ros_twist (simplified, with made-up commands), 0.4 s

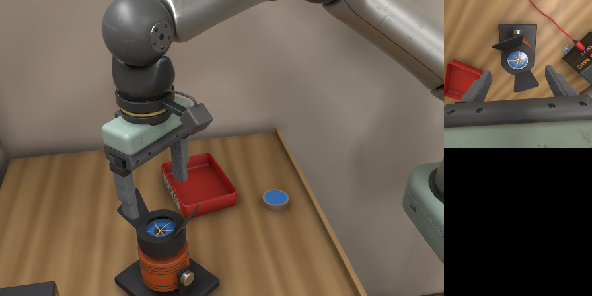R 613 76 195, 0 0 -100, 72 69 0, 86. Camera 600 577 591, -13 -82 -56, -99 16 -1

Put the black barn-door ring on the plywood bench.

twist: {linear: {x: 0.000, y: -0.001, z: -0.122}, angular: {x: -0.02, y: 0.01, z: 0.00}}
gripper: {position: 0.086}
